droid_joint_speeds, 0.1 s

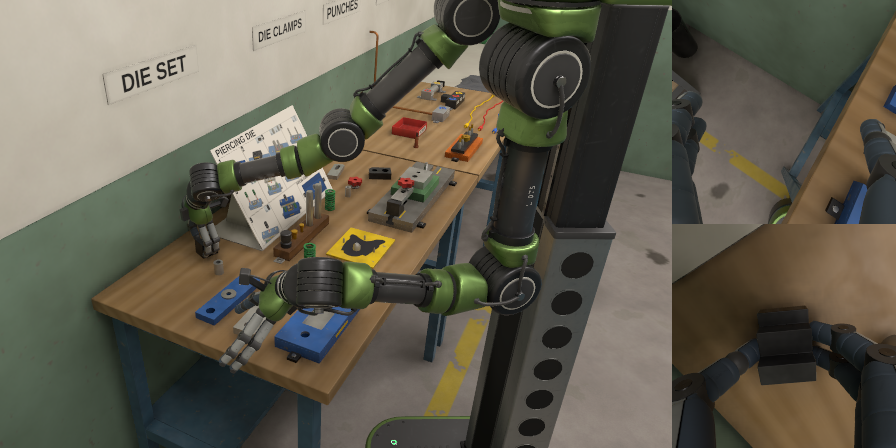R joints -2 37 39 141 57 67, 695 -268 23, -5 -4 -100, -64 77 0, 34, tips 0 -24 144, 12 27 146, -12 27 146. L joints 15 -9 114 50 -80 61, 540 233 155, 67 0 -74, 0 -100 0, 126, tips 0 75 145, 12 -74 147, -12 -74 147. Torso joints 754. Base. Camera 399 1057 869, -4 -86 -50, -100 3 3

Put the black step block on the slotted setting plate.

[-0.12, -0.34, 1.06, -0.08, 0.64, -0.38, 0.85, 0.000, 0.000, 0.000, 0.000, 0.000, 0.000, 0.000, 0.000, 0.000, 0.00, 0.00, 0.00, 0.00, 0.00, 0.00, 0.00, 0.000, 0.000, 0.000, 0.000, 0.000, 0.000, 0.000, 0.000, 0.000, 0.000, 0.000, 0.000, 0.00]
